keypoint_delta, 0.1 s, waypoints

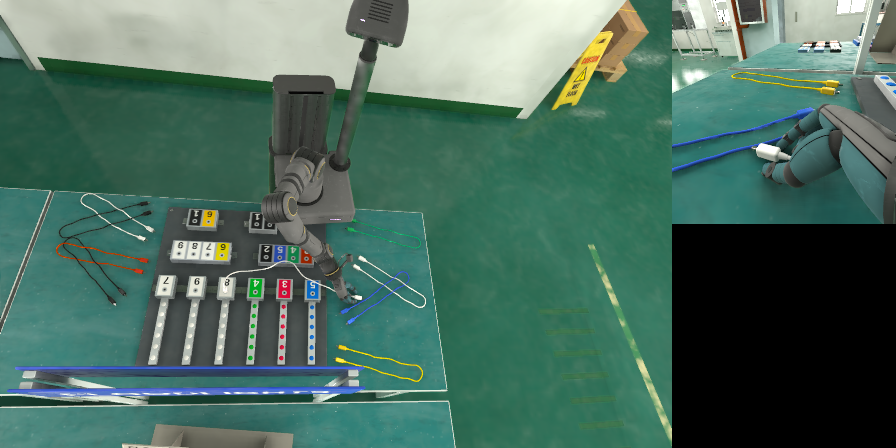R 280 1367 423, 73 68 -5, -7 0 -100, 11, tips 13 22 105, 13 56 105, 6 36 62. Base. Camera 1366, 13 88 46, 99 -15 0

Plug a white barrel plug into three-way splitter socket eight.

R504496501493508485492507502t499506500i500495500m500500500 B499499500
